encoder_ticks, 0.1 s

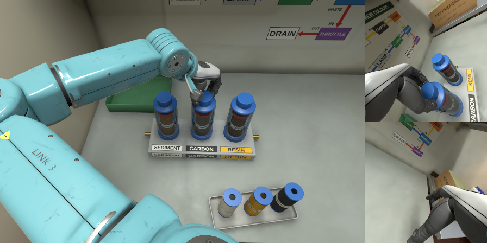R joints 96 37 -89 124 54 -89 87, 460 -105 258, 0 0 -100, 100 0 0, 96, tips 15 -12 123, 21 106 124, 4 106 125. L joints 62 92 -64 114 82 -46 10, 435 427 218, 0 0 -100, -97 25 0, 37, tips 14 -20 124, 21 -73 125, 4 -72 125. Torso joints 348. Base. Camera 70 256 671, 48 32 -82, 53 -85 -2
3135,2464,1035,3456,2660,1036,3040,96,15,-12,123,21,106,124,4,106,125,2750,3100,1320,3341,2986,1524,2157,37,14,-20,124,21,-73,125,4,-72,125,348,0,0,2048

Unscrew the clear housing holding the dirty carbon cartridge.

3135,2465,1035,3456,2659,1037,3040,96,15,-12,123,21,106,124,4,106,125,2743,3087,1330,3425,2744,1422,2570,22,18,-38,121,21,-61,123,4,-67,124,348,0,0,2048
